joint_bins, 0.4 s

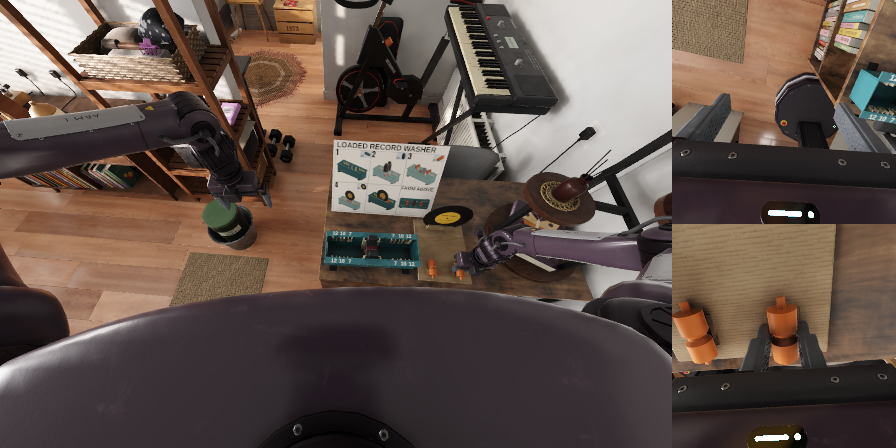R joints 54 64 -118 73 -28 0 -70, 325 -476 787, 0 0 -100, -12 -99 0, 27. L joints 96 47 -113 99 -71 1 142, 476 234 1052, 0 0 -100, 0 -100 0, 110. Torso joints 916. Base. Camera 119 -5 1607, 45 -2 -89, -5 -100 0

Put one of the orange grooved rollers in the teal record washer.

159 153 141 191 85 96 143 1 128 128 128 128 128 128 128 255 128 128 128 128
